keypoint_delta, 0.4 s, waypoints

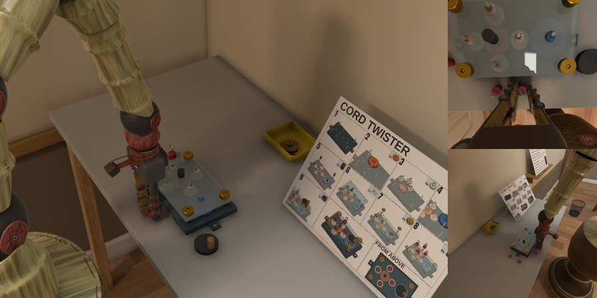R -180 1010 999, 0 100 1, 54 0 -84, 19. Base. Camera 1034, -1 64 77, 100 1 0

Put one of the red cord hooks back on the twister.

R501470501511500483490500516 B500500500
